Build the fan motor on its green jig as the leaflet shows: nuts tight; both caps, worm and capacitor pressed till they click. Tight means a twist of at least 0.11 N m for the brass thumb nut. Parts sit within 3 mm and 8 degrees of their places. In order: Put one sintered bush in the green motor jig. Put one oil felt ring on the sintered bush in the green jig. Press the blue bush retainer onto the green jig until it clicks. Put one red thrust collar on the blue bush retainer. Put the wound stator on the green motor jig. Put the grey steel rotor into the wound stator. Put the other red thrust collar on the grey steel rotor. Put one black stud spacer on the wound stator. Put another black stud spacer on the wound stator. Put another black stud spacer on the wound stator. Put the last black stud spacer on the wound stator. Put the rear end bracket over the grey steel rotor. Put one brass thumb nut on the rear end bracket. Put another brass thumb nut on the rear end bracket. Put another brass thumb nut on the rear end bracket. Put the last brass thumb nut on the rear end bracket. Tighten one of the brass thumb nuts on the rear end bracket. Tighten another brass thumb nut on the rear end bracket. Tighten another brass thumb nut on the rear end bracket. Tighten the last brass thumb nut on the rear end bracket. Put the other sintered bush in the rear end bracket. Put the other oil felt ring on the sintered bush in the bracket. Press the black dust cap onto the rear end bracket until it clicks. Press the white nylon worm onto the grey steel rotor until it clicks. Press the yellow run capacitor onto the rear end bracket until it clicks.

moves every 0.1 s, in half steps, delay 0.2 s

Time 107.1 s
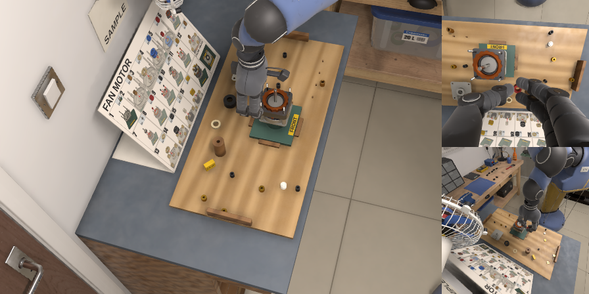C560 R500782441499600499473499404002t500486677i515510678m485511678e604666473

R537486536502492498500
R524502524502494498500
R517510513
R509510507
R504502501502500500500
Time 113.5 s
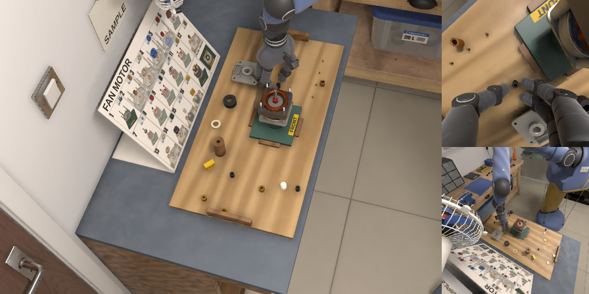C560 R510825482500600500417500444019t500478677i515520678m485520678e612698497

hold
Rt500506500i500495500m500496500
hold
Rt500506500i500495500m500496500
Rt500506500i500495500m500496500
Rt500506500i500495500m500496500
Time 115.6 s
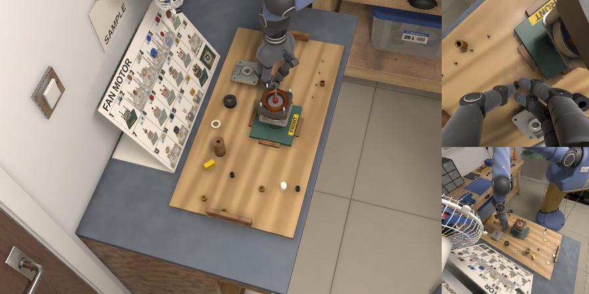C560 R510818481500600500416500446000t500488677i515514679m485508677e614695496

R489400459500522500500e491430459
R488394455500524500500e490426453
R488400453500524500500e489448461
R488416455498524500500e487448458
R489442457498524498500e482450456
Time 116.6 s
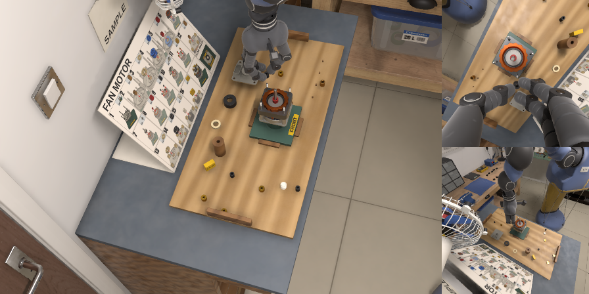C560 R503786462500600500402500482000t500488677i515514679m485508677e610672481

hold
hold
R502496500
hold
hold
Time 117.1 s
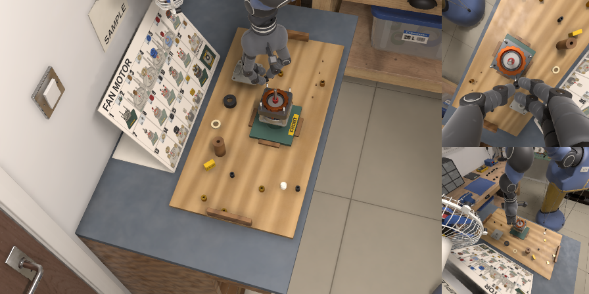C560 R503787461500600500402500483000t500488677i515514679m485508677e609673481

R502496500
R502496500
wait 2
R506504497
R508512497
R506514497
R504514499
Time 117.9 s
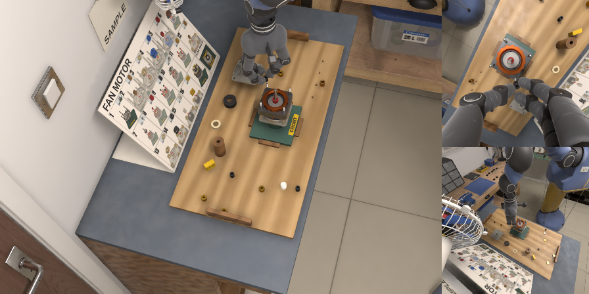C560 R503788461500600500402500483000t500488677i515514679m485508677e609674482

R502512500
R502510500
hold
hold
hold
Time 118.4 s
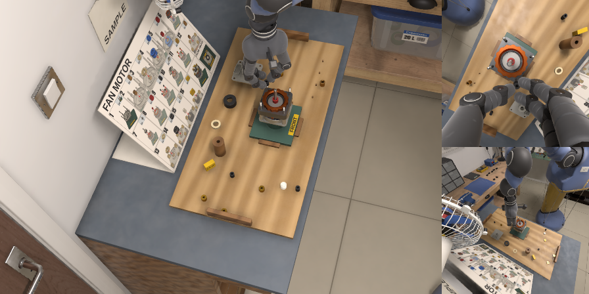C560 R503792461500600499402500482000t500488677i515514679m485508677e608676483

hold
R504496497
hold
hold
hold
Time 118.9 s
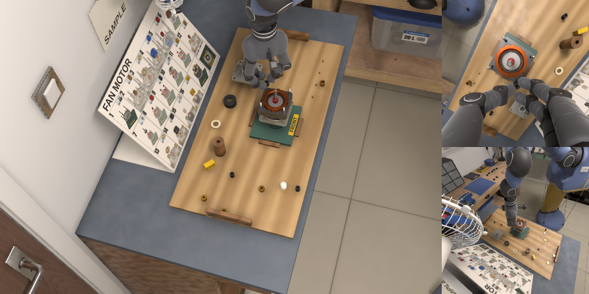C560 R503792461500600500402500483000t500488677i515514679m485508677e608676483

R504504497
R504512497t500501499i500495498
R504510499t500501500i500498499
Rt500499500i500501500m500501500
Rt500498500i500503500m500503500
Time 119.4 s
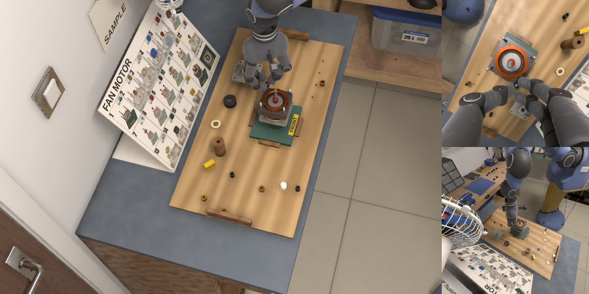C560 R504795461500600500402500483002t500487677i515514679m485508677e608677483

Rt500497500i500504500m500504500
Rt500496500i500504500m500505500
Rt500494500m500507501
Ri500501500
Rm500504501
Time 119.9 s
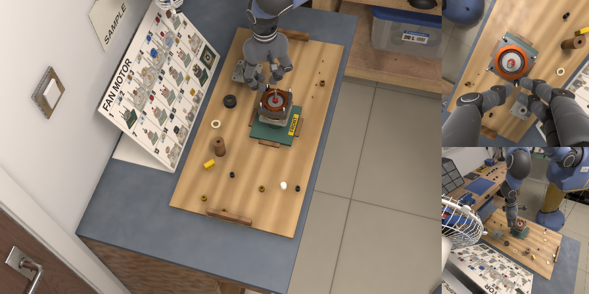C560 R504794461500600500402500483011t500483677i515519679m485514677e608677483

hold
hold
Ri500499499m500501500
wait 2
R501474496t500499500i500502500m500502500
R498452488500498500500
R486436468500488502500
R475438448500478500500
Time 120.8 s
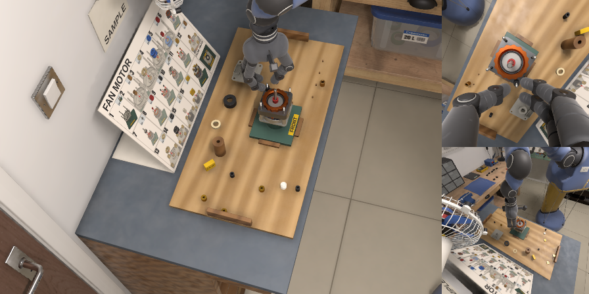C560 R503792460500600500402500482017t500479677i515519678m485519678e609675482

R466458431500472500500e456464443
R459486418500468500500e445476442
R458520412500464500500
R456548412500464500500
R459568416498466500500
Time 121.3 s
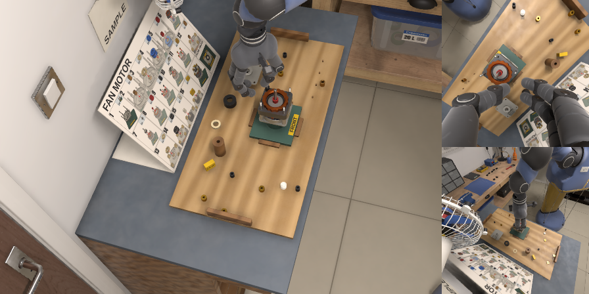C560 R494782444500600500408500460019t500479677i515520678m485520678e597666468

R462576419498466502500
R464580423498468502500
R465578425498470502500
R468572430498472502500
R474562442496476503500
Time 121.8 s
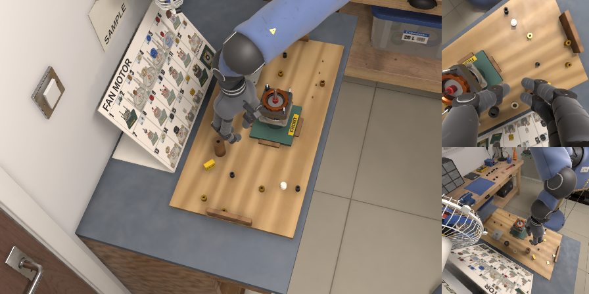C560 R483802422501600501425501434019t500479677i515520678m485520678e577672455

R482550456496482503500
R489540471499488504500
R495530485498494502500e478518488
R498522490498496502500
R501510496
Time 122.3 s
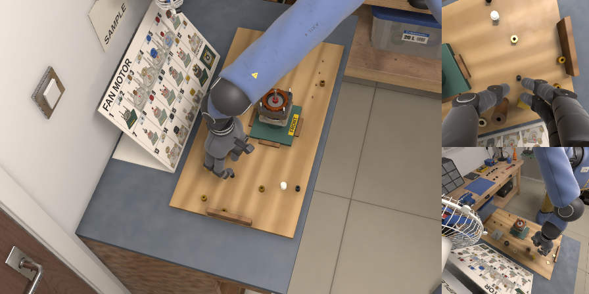C560 R476817410500600501437501422019t500479677i515520678m485520678e567677448

hold
hold
R502510500
R502524500
R502528500
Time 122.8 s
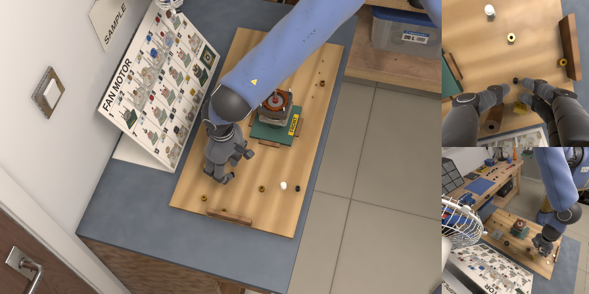C560 R476819409500600500438500421019t500479677i515520678m485520678e566678448

R502520500
R502508500
hold
hold
Rt500505500i500496500m500496500
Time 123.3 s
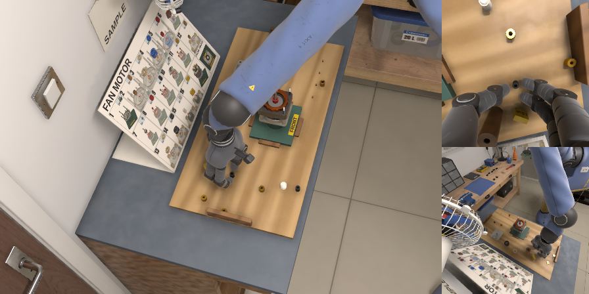C560 R476825410500600500438500421019t500479677i515520678m485520678e564681448

Rt500506500i500495500m500495500
Rt500506500i500495500m500495500
Rt500506500i500495500m500495500
Rt500506500i500495500m500495500
Rt500503500i500495500m500495500
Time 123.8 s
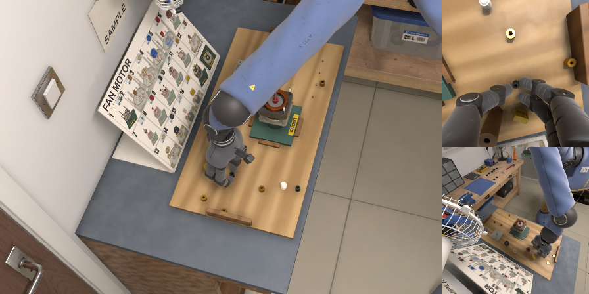C560 R476825410500600500438500421008t500485677i515515678m485515678e564681448

Rt500500499i500500499m500495500
R504498499t500503499i500498499m500499500
Rt500506498i500496498m500499499
Ri500495499m500499499
Ri500494498
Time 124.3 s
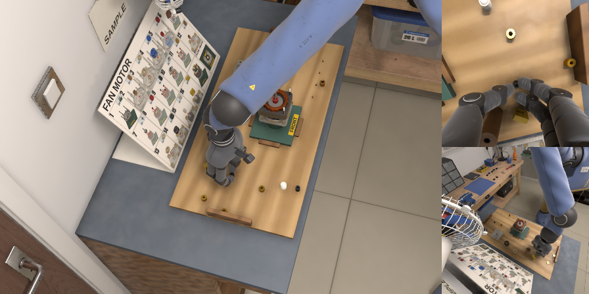C560 R476825410500600500438500421002t500488677i515515678m485510678e564681448

hold
R502494500i500494498
R504482501
R507466505500498500500
R516444520500490500500
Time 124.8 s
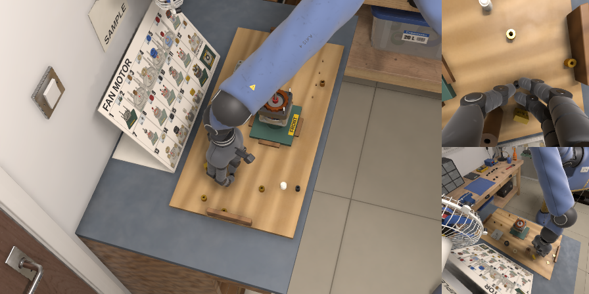C560 R476825410500600500438500421000t500489677i515515679m485509677e565680448

R525430538500482500500
R536416555500476500500
R542408568500472500500
R545404573502470498500
R545406573502468498500e567446513
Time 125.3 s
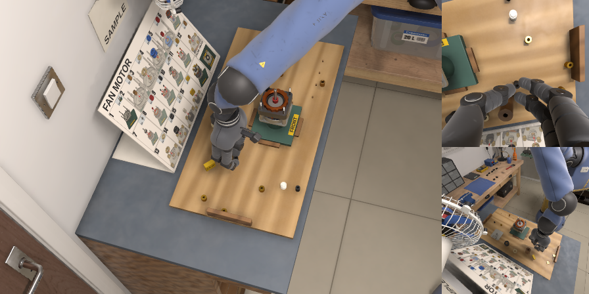C560 R482809419499600500450499413000t500489677i515515679m485509677e580670456

R544414569502470498500
R542424568502470498500
R536448559502474498500
R531470549502478500500
R522496535502486500500
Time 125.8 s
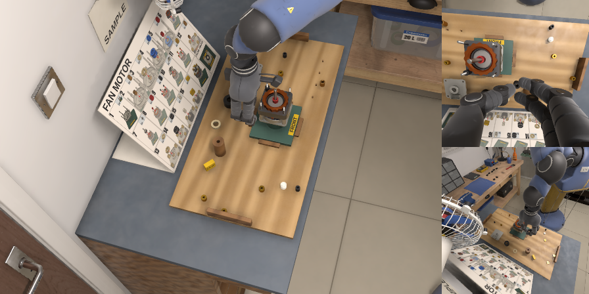C560 R493787438499600499476499403000t500489677i515515679m485509677e598658460

R516508520502492498500
R507508507502496498500
hold
R504496499
hold
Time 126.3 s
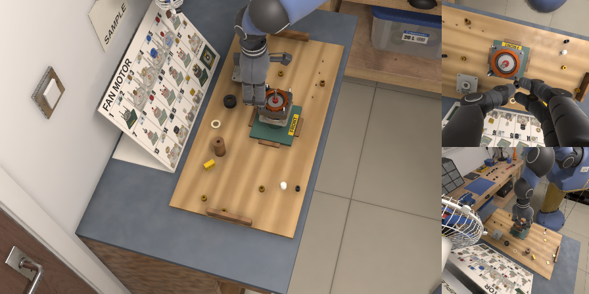C560 R497787444500600500486500401000t500489677i515515679m485509677e601657462

hold
hold
R502504500
R500510500
R502514502
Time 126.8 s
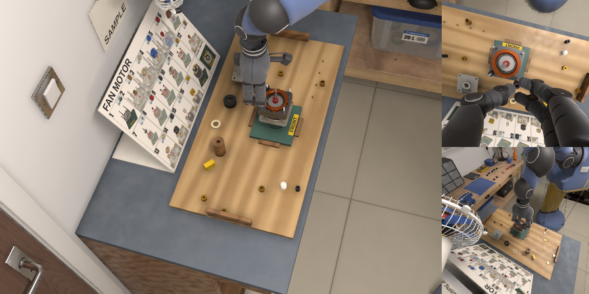C560 R497787445500600500485500401000t500489677i515515679m485509677e601657462

R502514500
R504512499
R504508499
R504504499
hold
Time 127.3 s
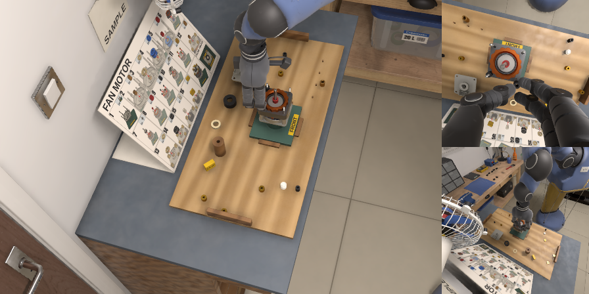C560 R497792445500600500485500401000t500489677i515515679m485509677e599660463

hold
hold
R504504497
R504512497t500503499i500495499
R502510498t500501500i500498500
Rt500499500i500501500m500501500
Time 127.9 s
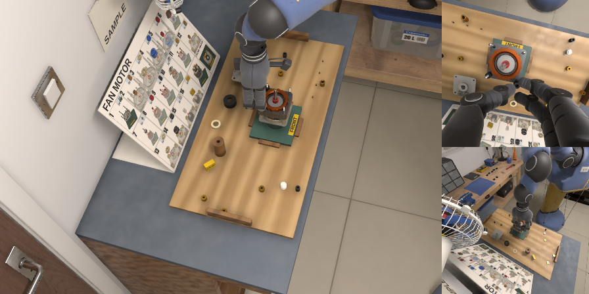C560 R497794445500600500485500401000t500489677i515515679m485509677e599661463

Rt500498500i500502500m500503500
Rt500497499i500504499m500504500
R504496499t500496499i500505499m500505500
Rt500492499m500507500
Rt500494500i500501500
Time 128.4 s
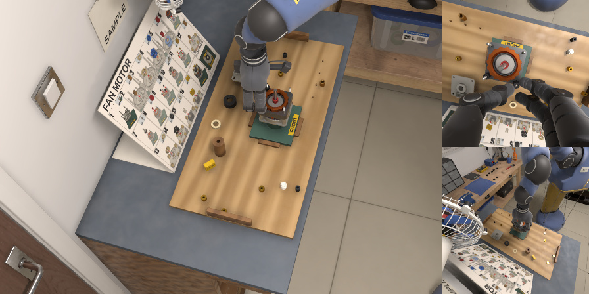C560 R497794445500600500485500401006t500486677i515518679m485512677e599661464

Rt500497500i500499500m500504501
hold
hold
Ri500499500
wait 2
R504474497t500499500i500501500m500502500e503490491
R507452491500498500500
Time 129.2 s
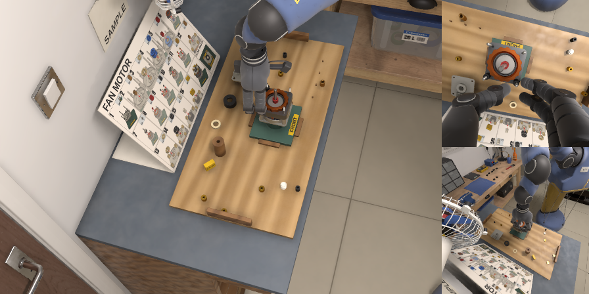C560 R497795445500600500485500401016t500480676i515519678m485518678e599661464

R517450469500494500500
R529470444500488500500e509500507
R537506423500482500500e498524525
R543538409500480500500
R545560405500480500500
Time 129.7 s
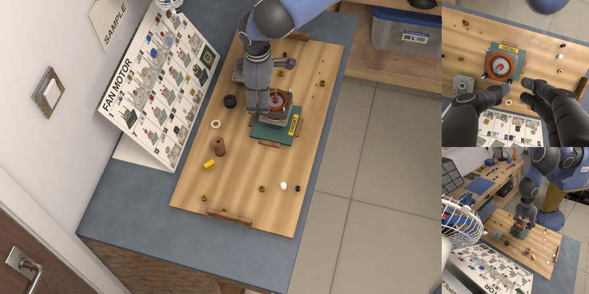C560 R502788434499600500494500400019t500479676i515520678m485520678e602658464

R547566405500480500500
R547566409498480500500
R546564411498480500500
R541560418498482500500e454520482
R536554427498486500500
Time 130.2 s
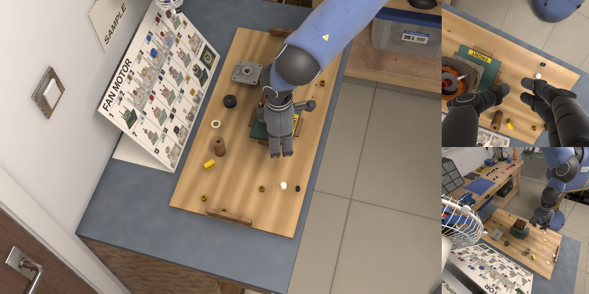C560 R511804412499600501510501401019t500479676i515520678m485520678e593663462

R529544446498488500500
R520536464498492500500
R511528480498496500500
R508522488
R505512495
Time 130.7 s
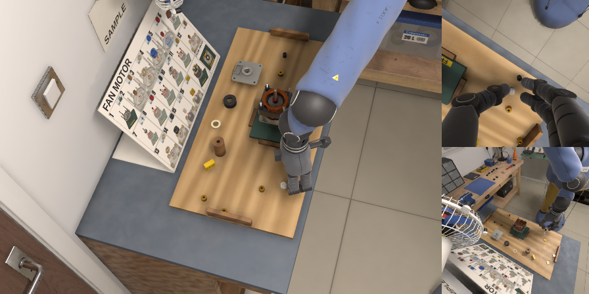C560 R518817397499600501521501402019t500479676i515520678m485520678e584666457

R504502497
hold
hold
R502510500
R502524500
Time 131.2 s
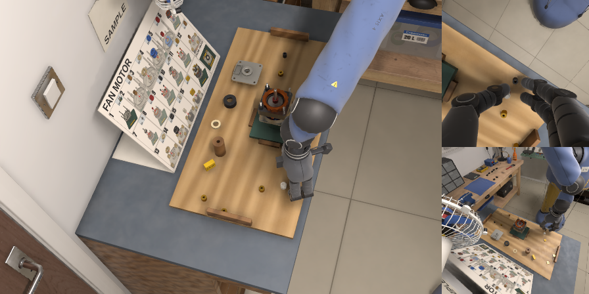C560 R519819396499600500522501402019t500479676i515520678m485520678e583667457

R502528500
R502520500
R502510500
hold
hold
